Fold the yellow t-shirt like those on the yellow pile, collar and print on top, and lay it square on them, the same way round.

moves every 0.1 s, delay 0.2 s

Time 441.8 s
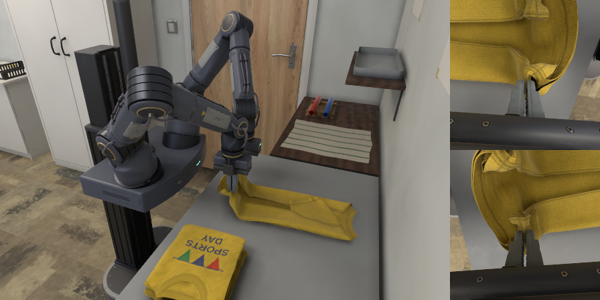C529 R506650458501600500594499466003e459551410 L516650487500600500406500533003e509537544

R507491498 L507491497
hold
R500498500
L499500501
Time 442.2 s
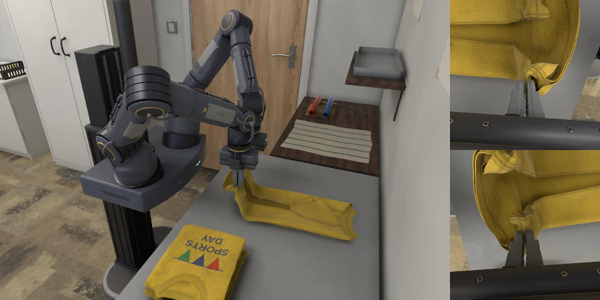C529 R510646457501600500594499466003e458551410 L520645486501600500406501533003e509537545

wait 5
B499500500
B491500500
B477500500
B462500500
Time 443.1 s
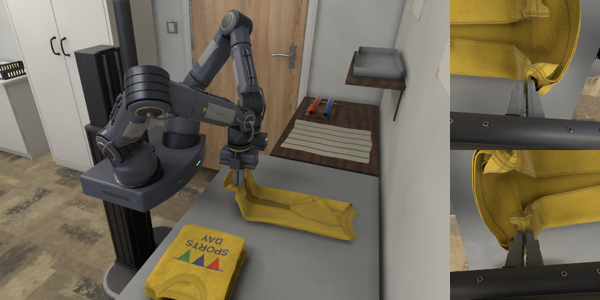C529 R509646457501600500594499466003e457551410 L520646486501600500406501533003e507537546

B451500500
B445500500
B447500500
B455500500
